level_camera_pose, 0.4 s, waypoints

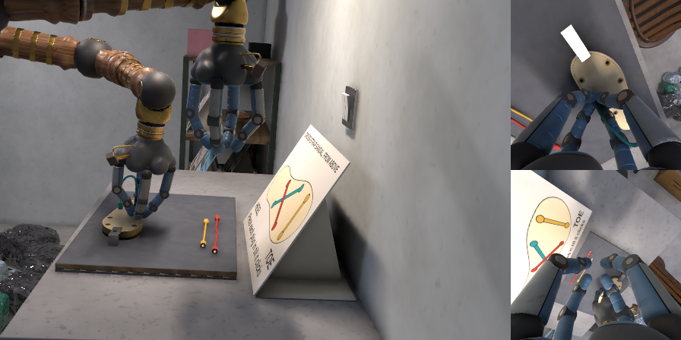R -47 196 1040, 0 100 0, -98 0 22, 30, tips 0 -25 179, 25 0 179, 0 25 179, -25 0 179. L -241 406 1235, -13 99 9, -96 -11 -25, 6, tips 0 13 178, 13 0 179, 0 -13 179, -13 -1 180. Camera 468, 2 23 97, 100 -7 0
R488549510500600500402500522030t500500500i500500500m500500500r500500500 L440602559487599509404489475006t500500500i500500500m500500500r500500500

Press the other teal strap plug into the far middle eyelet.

R488549510500600500402500522038t500496500i504500500m500504500r496500500 L440602559487599508404489475007t500505499i503500498m500497498r497500497
